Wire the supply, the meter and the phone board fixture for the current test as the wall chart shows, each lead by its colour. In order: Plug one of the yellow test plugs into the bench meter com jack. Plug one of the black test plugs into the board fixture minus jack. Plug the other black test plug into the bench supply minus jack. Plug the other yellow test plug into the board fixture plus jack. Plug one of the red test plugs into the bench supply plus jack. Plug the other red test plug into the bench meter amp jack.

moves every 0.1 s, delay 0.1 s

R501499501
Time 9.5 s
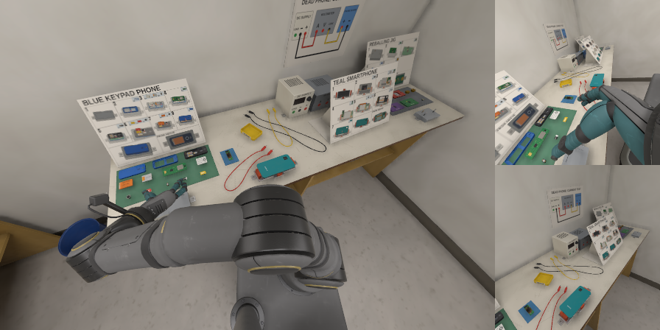C555 R443608309460555574591512540081t513490603i518589604m503590605e510551266

R501497501
R501490501e500491500
R501481501e500482500
R501472501e501474500
R501467501e501471500
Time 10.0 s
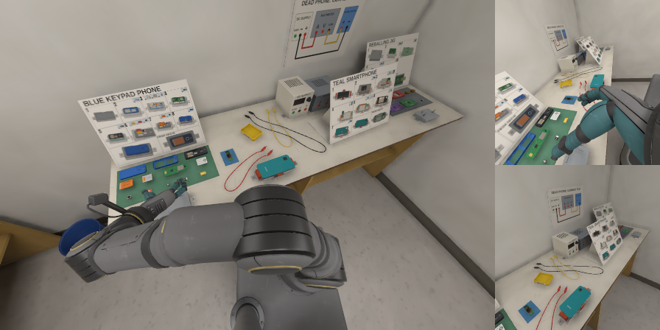C555 R437609310460555573591512541081t513490603i518589604m503590605e504552267

R501466501e501470500
R501467501e501470500
R501471501e500471500
R501477501e498472500
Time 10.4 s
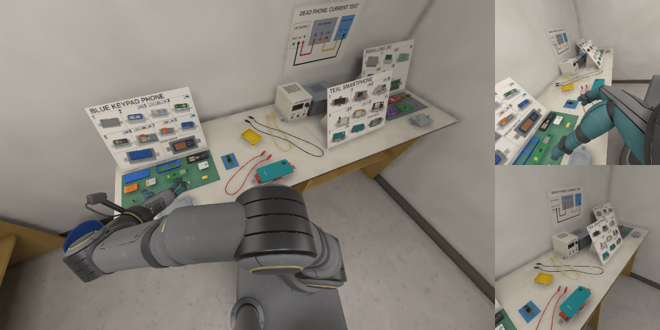C555 R441605307460555573591512541081t513490603i518589604m503590605e509549264

hold
hold
hold
hold
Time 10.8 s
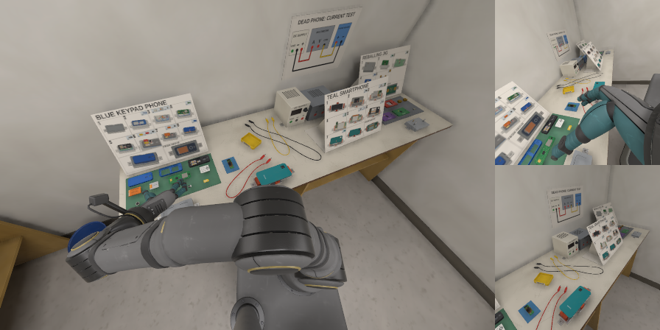C555 R444610308461555574591512540081t513490603i518589604m503590605e511553264

hold
B501498501
B504492504
B508484508
B512476512
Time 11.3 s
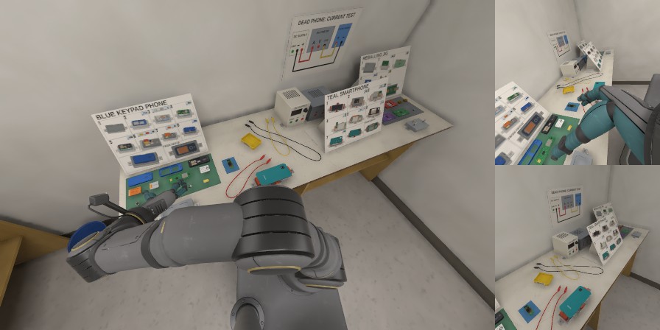C555 R440611307460555573591511541081t513490603i518589604m503590605e508554264

B515469516
B519462519
B522455522
B526450525
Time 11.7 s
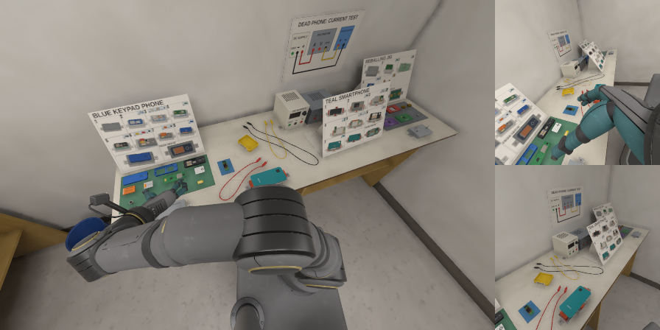C555 R445613312460555574591512540081t513490603i518589604m503590605e512556269

R502499501 B528445528
B530441530
B532438532
B533436533
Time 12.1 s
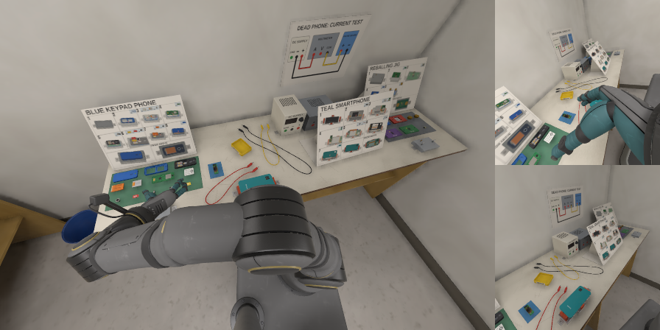C553 R442608310459555573590512542081t513490603i518589604m503590605e510551268

B533435533
B533435533
B533437532
B532439531
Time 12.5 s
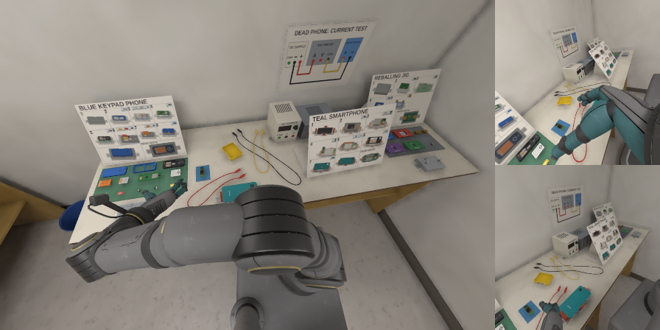C555 R439612307460555573590512541081t513490603i518589604m503590605e507555265

B530442530
B528446528
B525451525
B522456522
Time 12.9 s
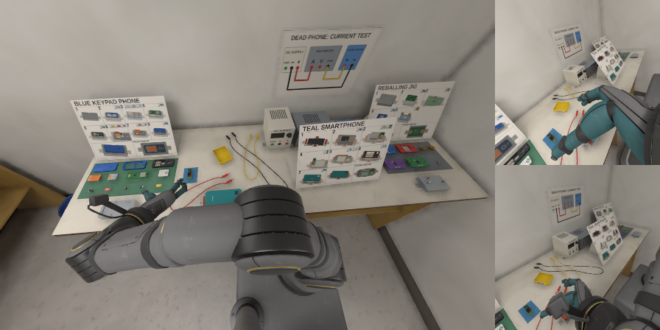C555 R443606310459555573590512542081t513490603i518589604m503590605e510549268

B518463519
B515470515
B511478511
B507485507
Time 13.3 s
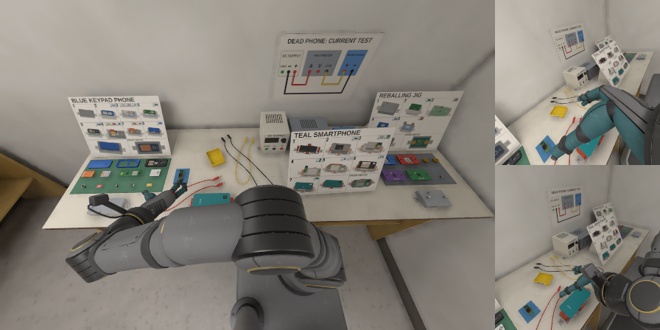C555 R445608306459555573590512541081t513490603i518589604m503590605e512551264

hold
hold
hold
hold
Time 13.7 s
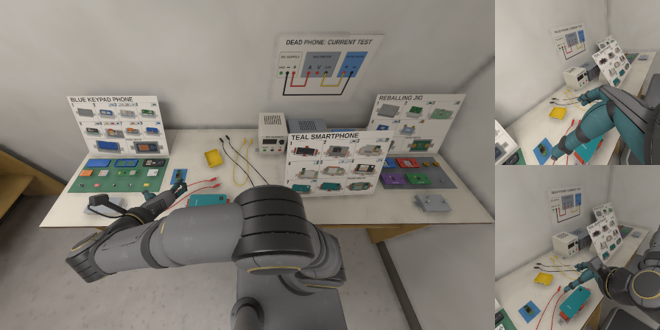C556 R441613305461555574591512540081t513490603i518589604m503590605e507556261

hold
hold
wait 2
R502499504500501501500
R505500511500505504500
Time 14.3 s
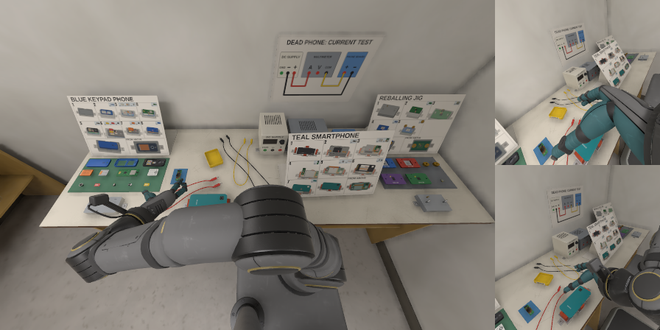C556 R441613305461555574591512540081t513490603i518589604m503590605e508556261

R509500522500511509500
R515500536499519515500
R522500550500527522500e501501518
R532500564501535528500e503501524
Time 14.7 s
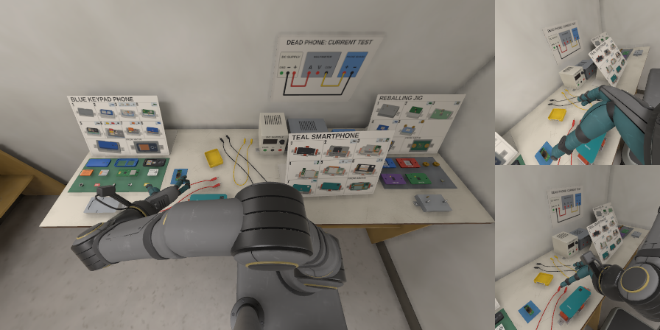C556 R443613310464552577593518531081t513490603i518589604m503590605e508556263

R544500575504543533500e505501529
R557501583507551537500e508501533
R570501587510559541500e512502536
R584502588514566544500e516502537
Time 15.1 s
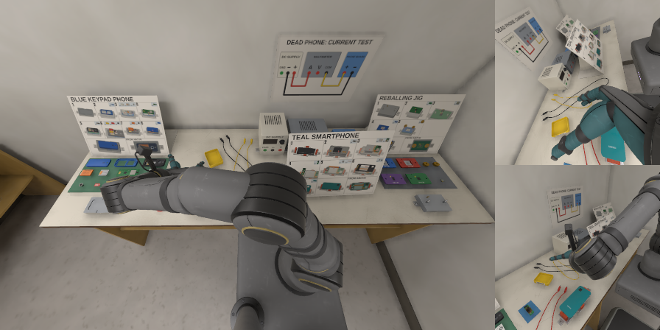C556 R455613332484541590587548494081t513490603i518589604m503590605e509556271

R597502586518571545500e521502538
R609502581522576545500e527502537
R619502572526580543500e532502536
R626503562529583541500e536502533
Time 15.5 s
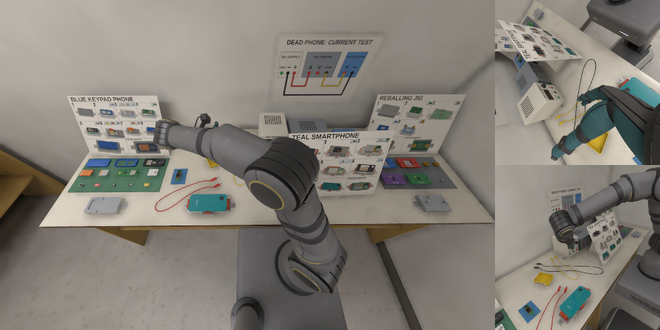C556 R484613358536530588534584458081t513490603i518589604m503590605e515557282

R631502550531584538500e540502529
R632502539533584535500e543502524
R630500528533582531500e544502519
R625500518533579527500e544502514
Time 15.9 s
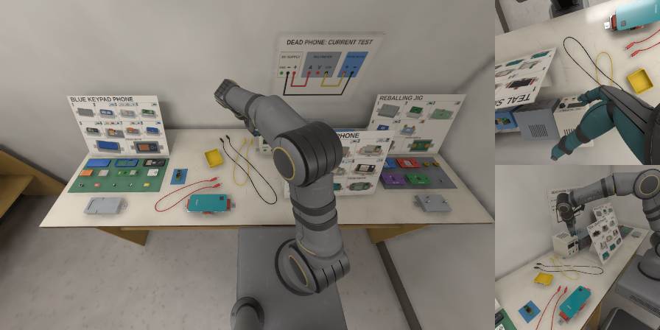C556 R525614374584535541466594489081t513490603i518589604m503590605e527557292

R618498509532575524500e542501509
R609498502530569520500e539501505
R598496497527561517500e535501502
R584496494523553513500e531501499
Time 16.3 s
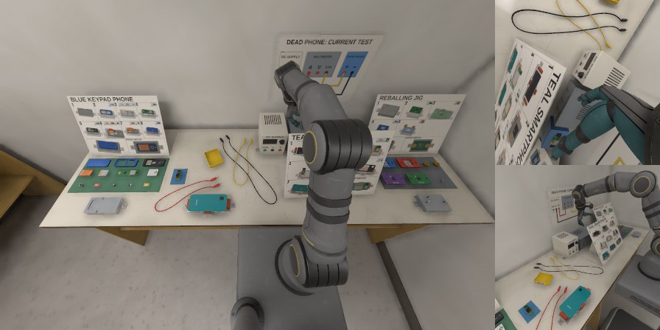C556 R562615377582555483460575554081t513490603i518589604m503590605e539558296

R570496492520543510500
R554496492515533508500
R537497494511523505500
R521498497
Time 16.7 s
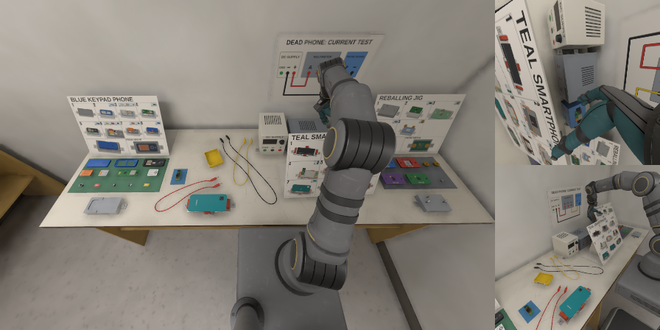C556 R585615374558571461488555583081t513490603i518589604m503590605e548558295

R510499498503506501500
hold
hold
hold
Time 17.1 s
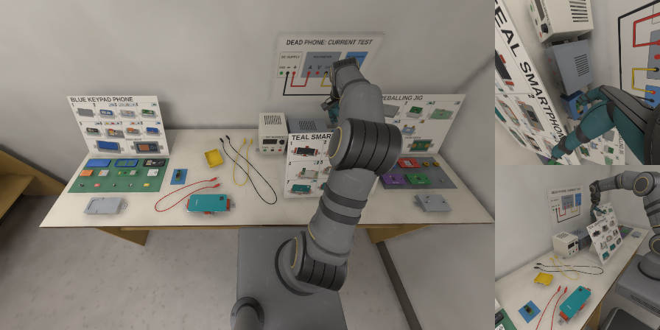C556 R590614373552575459496550586081t513490603i518589604m503590605e550558295

R501507497t500501500i500499500m500499500
R503514493t500506501i500494501m500493500
R505521489t500511501i500489501m500488500
R506524486t500515501i500486501m500488500
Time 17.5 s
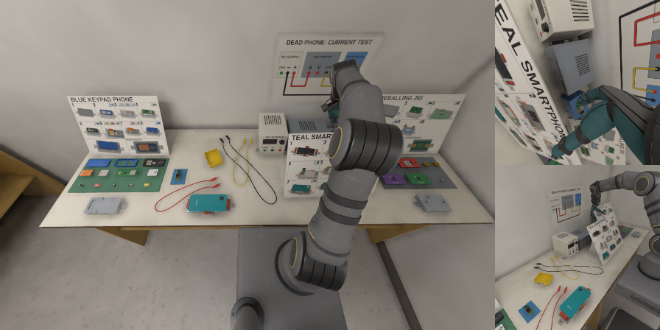C556 R590616372552575459496550586081t513491604i518587605m503588605e550558294

R506524486t500513500i500488500m500488500
R505522487t500512500i500489500m500488500
R504517490t500512500i500489500m500488500
R503511494t500506500i500490500m500489500
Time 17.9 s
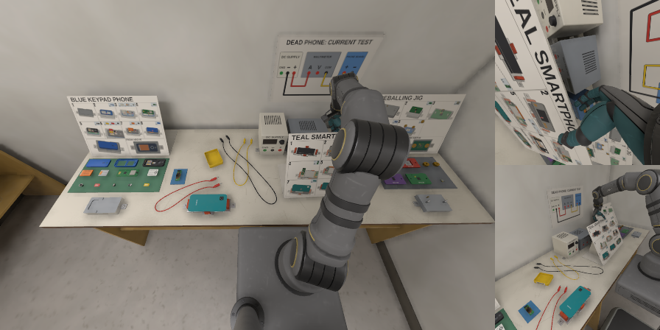C556 R592623368552575459496550586052t513507605i518571605m503572605e550557292

R502506497t500504500i500495500m500495500
Rt500503500i500497500m500496500
Rt500499500m500499500
Rt500507499i500494499m500496499
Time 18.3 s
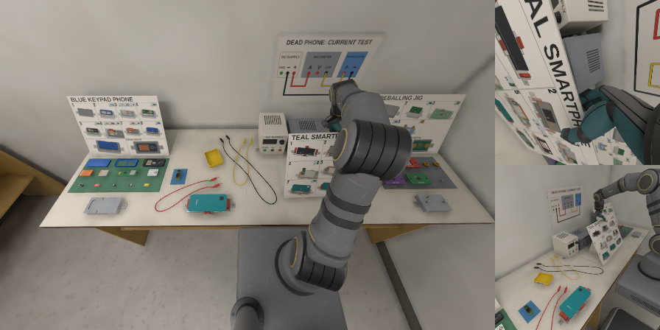C556 R593626366552575459496550586036t513514605i518563606m504563605e550556292

Rt500502500i500499500m500499500
Rt500506499i500497499m500498499
Rt500501500i500498500m500498500
Rt500504500i500495500m500496500
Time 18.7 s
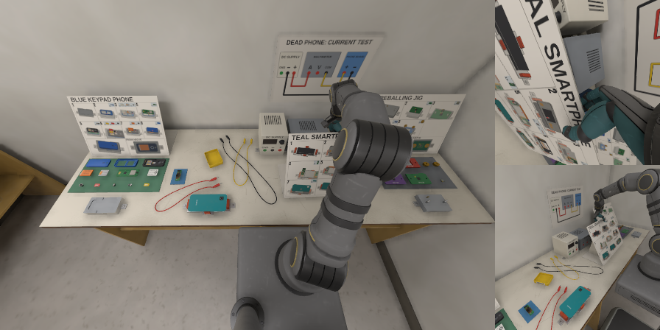C556 R593626366552575459496550586028t513519604i518559605m504560605e550556292

hold
Rt500504500i500496500m500496500
Rt500504500i500495500m500496500
Rm500496500
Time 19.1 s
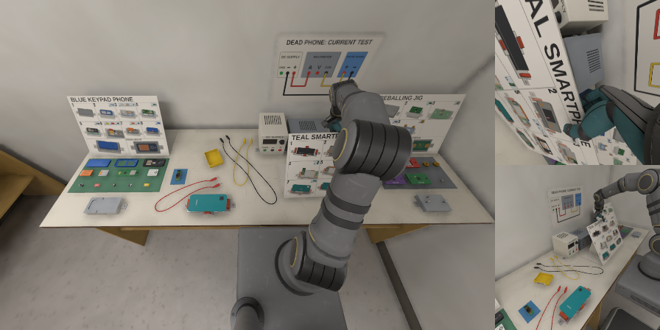C556 R593626366552575459496550586020t513522604i518554605m504556605e550556292

Rt500503500i500495500m500496500
Rt500504500i500495500m500496500
Ri500495500m500496500
Rt500504500i500495500m500496500
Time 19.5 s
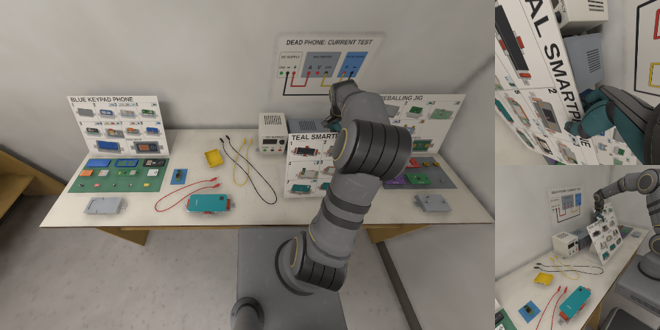C556 R593626366552575459496550586011t513526604i518548605m504551605e550556292

Rt500504500i500495500m500496500
Rt500504500i500495500m500495500
Rt499504500m500495500
Rt499500500m500495500
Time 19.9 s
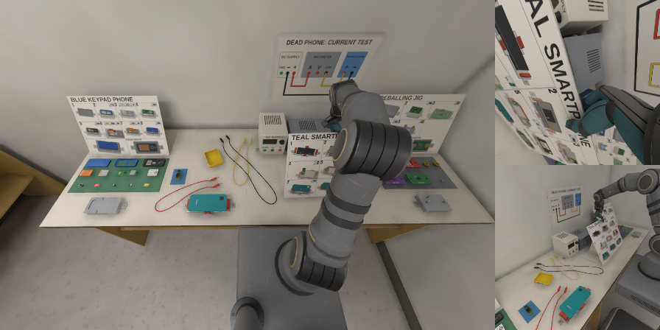C556 R593626366552575459496550586003t513530605i518543606m504546605e550556292

Rt500504499i500496499m500500499
Rt501511496i499492497m500499499
Rt502518492i498488494m500497497
Rt502518492i498487494
R500499500t502518493i500486494m500496498
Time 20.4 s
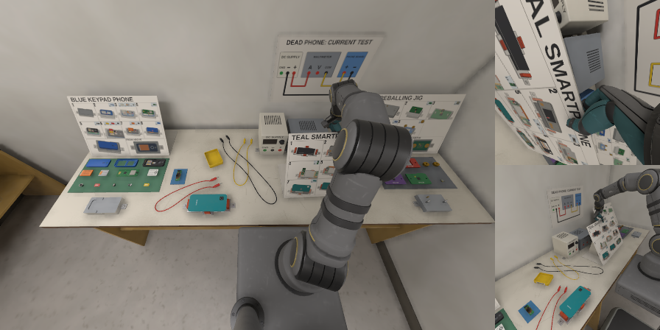C556 R593626366552575459496550586000t512532604i515542605m503543604e550556292

R500497496
R500495491
R501492485
R502490480
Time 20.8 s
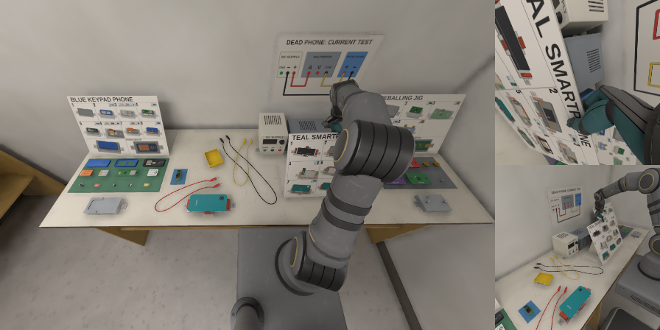C556 R593625365552575459496550586000t513532604i516542605m503543604e550556291

R502488476
R502487473
R501487471
R501486471
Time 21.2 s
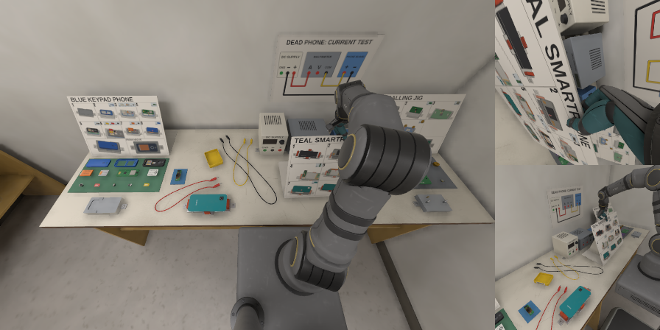C556 R593622358552575459496550587000t513532604i516542605m503543604e548552284

R501482478
R501476487
R500472495
R500472498
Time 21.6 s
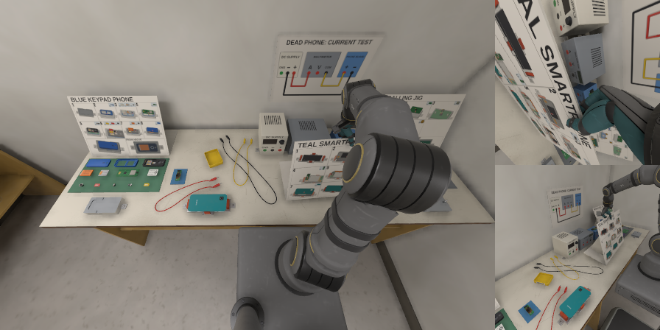C556 R593616351552575459496550587000t513532604i516542605m503542604e547550277

R503478497
R507487493
R513494486499501500500
R518498478
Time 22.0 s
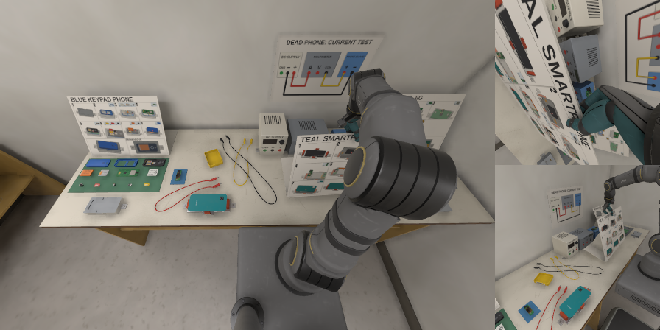C556 R594610350552575459496550587000t513532604i516542605m503542604e546549275

R525499470
R530499464499501500500
R534499459
R536499457500502500500
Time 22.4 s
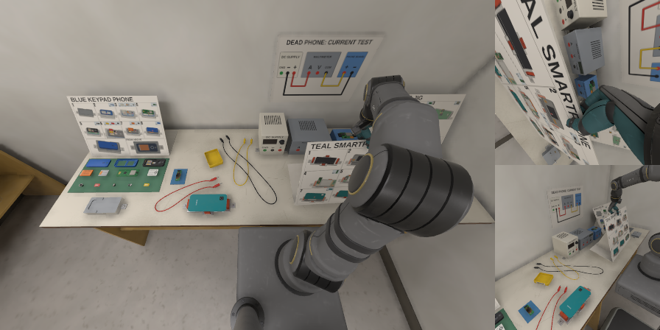C556 R602610340552575458497550586000t513532604i516542605m503542604e546548271

R532499461
R527499467
R522499473e502500488
R521500475499501500500t500518492m500498499e504500489
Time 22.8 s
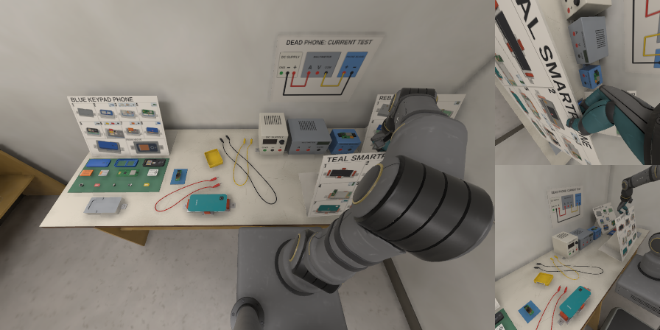C556 R612610328551575458498550587000t513532604i516542605m503542604e545547265

R524499472
R528500466499501500500
R530500464
R528500466
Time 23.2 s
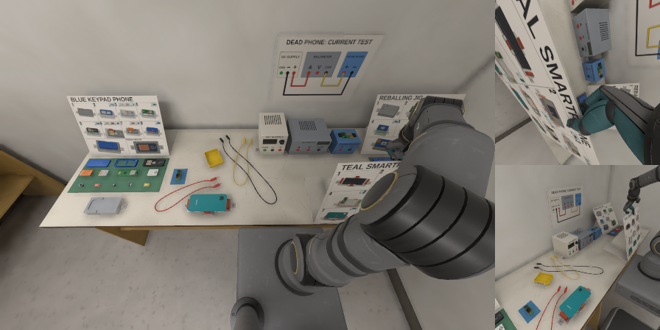C556 R619610319550575457499550586000t512532604i516542605m503543604e546547262

R522499474
R516499481500501500500
R509499489
R505499495
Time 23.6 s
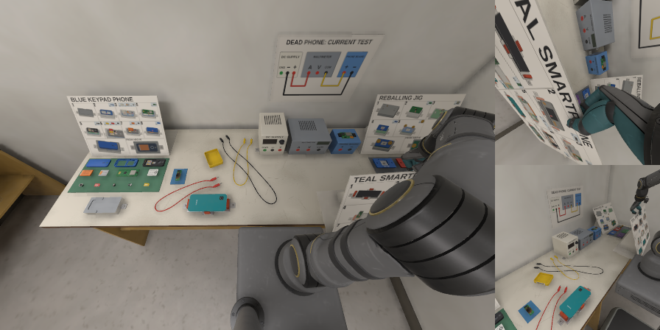C556 R626610311550575457499550586000t512532604i516542605m503543604e547547259

hold
hold
hold
hold
